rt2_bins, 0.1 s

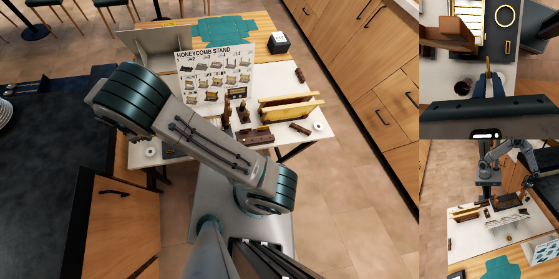R 251 489 930, 10 -22 -97, -90 -43 1, 13. Base. Head 8 66. Camera -18 159 1598, 40 6 -91, 14 -99 0

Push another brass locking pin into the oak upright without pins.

0 137 132 115 123 128 120 237 128 128 128 128 128
